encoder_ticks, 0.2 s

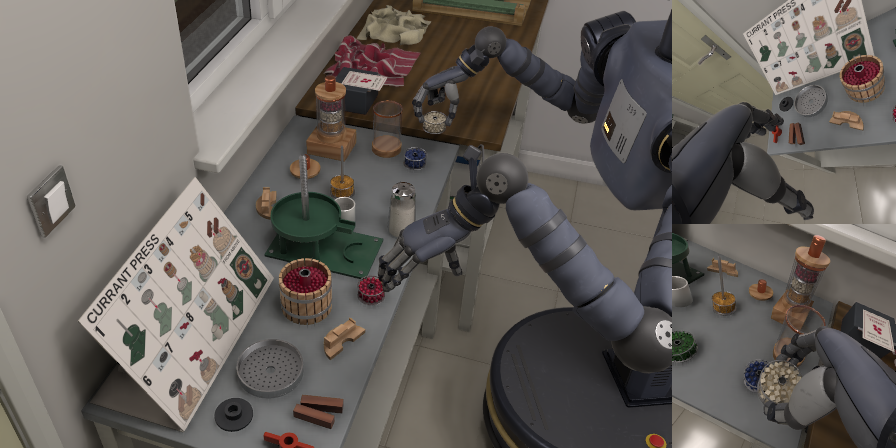R joints -17 32 37 132 51 -85 28, 391 -387 116, 13 34 -93, 94 -35 0, 49, tips 15 14 124, 24 77 125, 6 78 125, -10 42 56, -22 42 51. L joints 58 53 -33 112 55 -97 37, 549 292 269, 0 0 -100, -100 0 0, 96, tips 15 12 123, 21 -106 124, 4 -106 125, -13 -107 122, -28 -104 102. Torso joints 610. Camera 747 1150 1129, -5 -75 -65, -100 8 -2
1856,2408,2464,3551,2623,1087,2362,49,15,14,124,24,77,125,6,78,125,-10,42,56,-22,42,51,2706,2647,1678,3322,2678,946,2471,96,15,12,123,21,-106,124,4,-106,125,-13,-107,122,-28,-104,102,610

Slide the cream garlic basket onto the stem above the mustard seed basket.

1973,2451,2356,3568,2532,1016,2519,34,17,37,120,23,65,123,6,65,122,-11,42,57,-21,41,51,2705,2647,1678,3322,2678,946,2471,96,15,12,123,21,-106,124,4,-106,125,-13,-107,122,-28,-104,102,610
